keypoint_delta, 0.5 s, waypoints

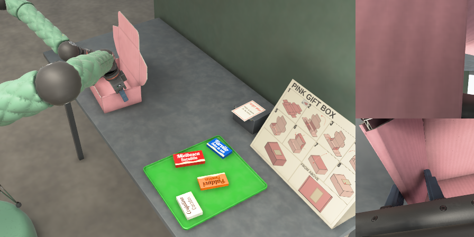R -239 1027 1309, 25 96 15, -46 -1 89, 35. L -332 1022 1528, 70 61 36, -46 0 89, 2. Base. Camera 1077, 0 66 75, 100 1 0

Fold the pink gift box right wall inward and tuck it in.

R487518495531484505550492478 L500506500505496496501496504
